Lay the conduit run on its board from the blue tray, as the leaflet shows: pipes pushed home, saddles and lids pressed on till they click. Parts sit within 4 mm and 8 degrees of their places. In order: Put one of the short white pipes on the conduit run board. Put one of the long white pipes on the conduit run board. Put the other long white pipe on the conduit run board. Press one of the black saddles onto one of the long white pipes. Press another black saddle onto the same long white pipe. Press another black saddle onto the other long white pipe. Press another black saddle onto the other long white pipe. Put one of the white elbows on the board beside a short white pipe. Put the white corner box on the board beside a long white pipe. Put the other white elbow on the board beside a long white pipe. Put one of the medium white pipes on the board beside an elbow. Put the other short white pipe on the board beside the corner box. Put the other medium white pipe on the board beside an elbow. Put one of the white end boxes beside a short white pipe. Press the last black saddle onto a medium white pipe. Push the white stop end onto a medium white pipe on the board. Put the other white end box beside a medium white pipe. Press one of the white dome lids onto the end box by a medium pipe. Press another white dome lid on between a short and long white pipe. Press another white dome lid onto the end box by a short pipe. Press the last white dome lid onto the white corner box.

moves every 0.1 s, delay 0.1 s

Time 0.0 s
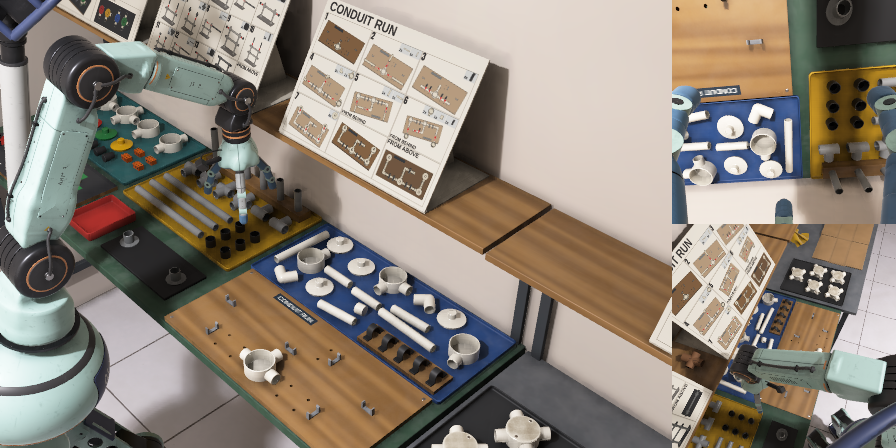C536 R449765642501600500485500599142t500418647i571541647m429541647e390664589

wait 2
B500499500
R499500501 B501498501
R499500501 B502498501
R499500502 B502497501
R498500503 B502497502
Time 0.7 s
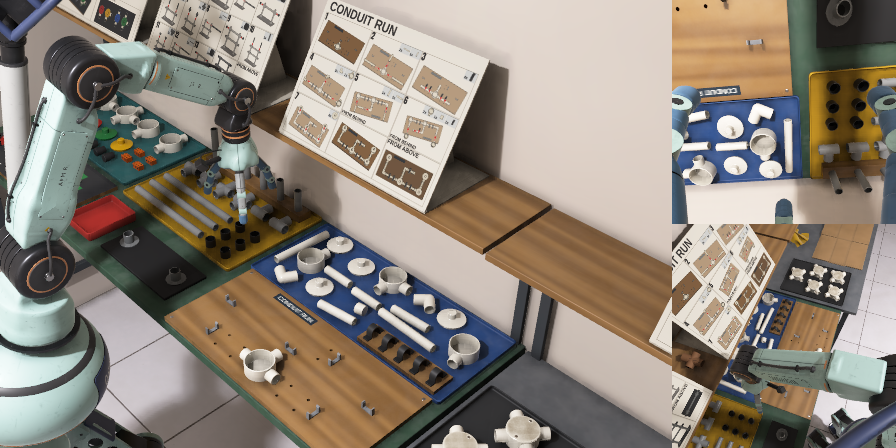C536 R448764642501600500485500599142t500418647i571541647m429541647e390664588

R497500503500501500500 B503496502
R497500503 B503495502
R498500503 B503494503
R497500503 B504494503
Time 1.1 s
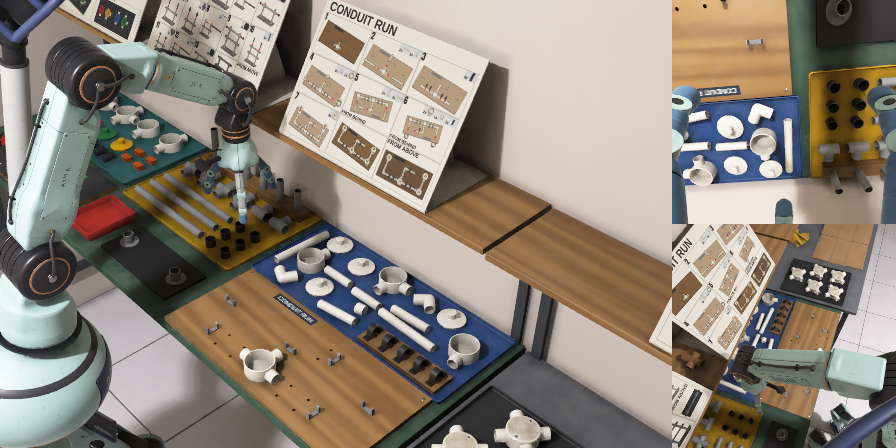C536 R448765643501600500486500599142t500418647i571541647m429541647e392664587

R496500504500501500500 B505493504
R496500505 B505492504
R496500505500501500500 B505491504
R496500505 B505491504
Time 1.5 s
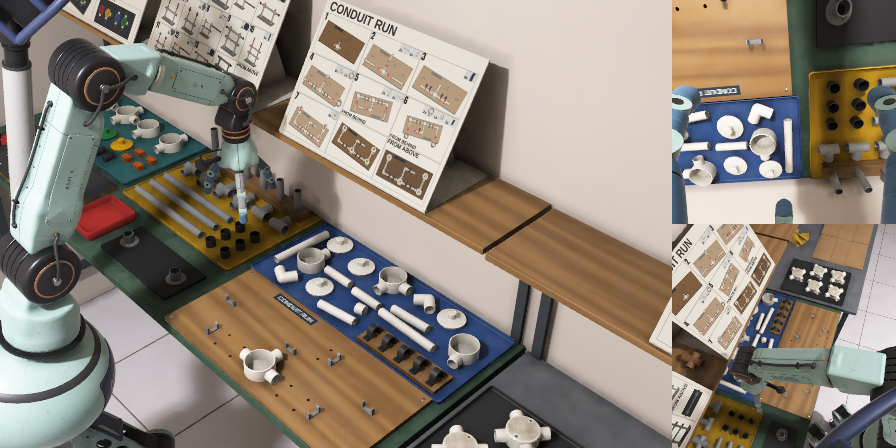C536 R448765643501600500485500599142t500418647i571541647m429541647e393664585

R495500506 B506491504
R495500507500501500500 B507491505
R495500506 B507490505
R495500506500501500500 B507489505
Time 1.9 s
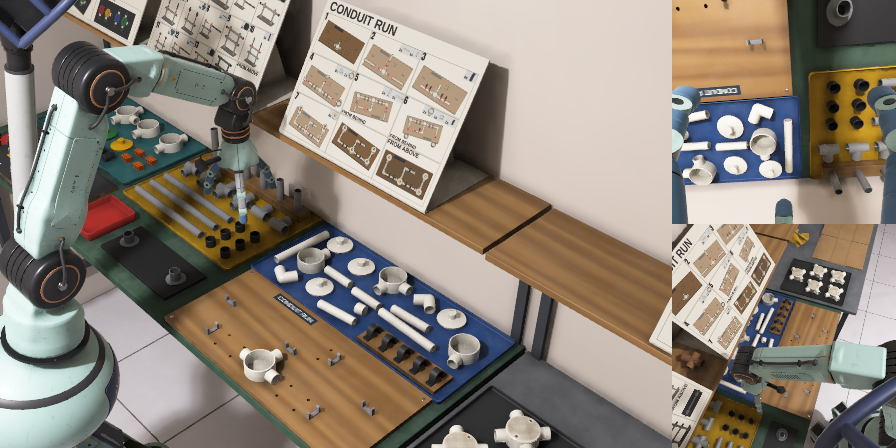C536 R448764643501600500485500599142t500418647i571541647m429541647e396664583

R494500507 B507488505
R494500508500501500500 B507488506
R494500508 B508488506
R493500508500502500500 B508488506
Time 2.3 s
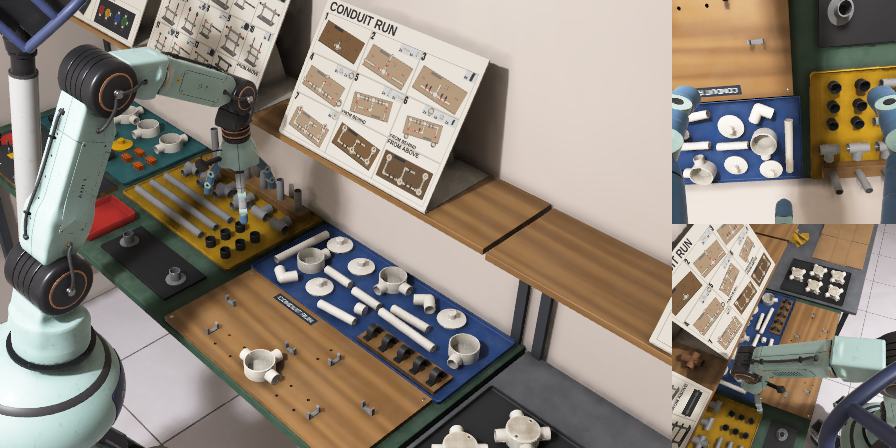C536 R448765643501600500485500599142t500418647i571541647m429541647e399665580

R493500508 B508487506
R493500508 B509486507
R493500508501501501500 B509486507
R494500508501502501500 B509486507
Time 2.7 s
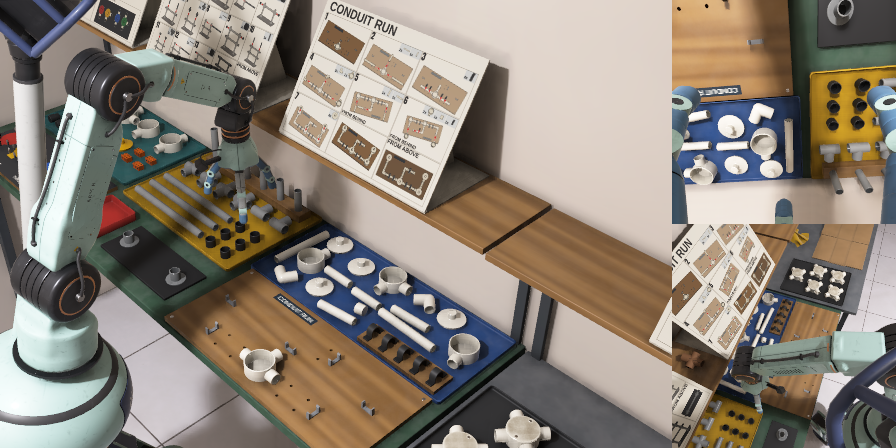C536 R448764643501600500485500599142t500418647i571541647m429541647e403665577

R493500509 B509486506
R492500509500501500500 B509486507
R492500509500501500500 B509486507
R493500509500502500500 B509486507
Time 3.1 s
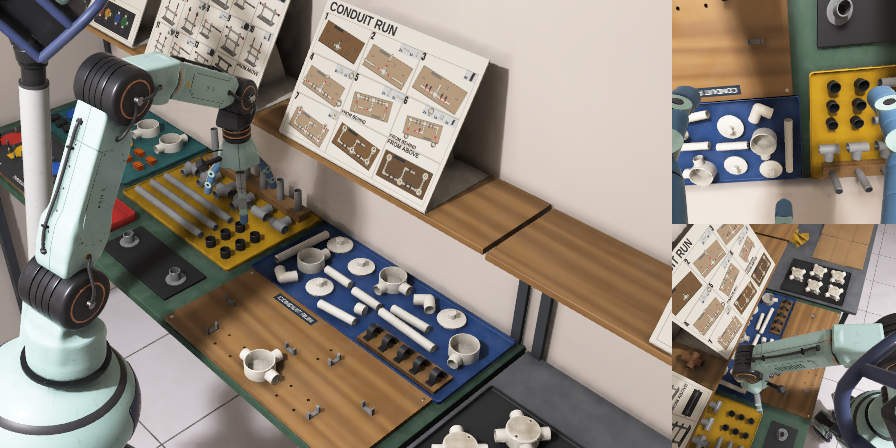C536 R448764643500600500485500599142t500418647i571541647m429541647e407665574

R493500509 B509486507
R492500509500501500500 B510485507
R492500509500501500500 B510485507
R493500509500502500500 B510485507
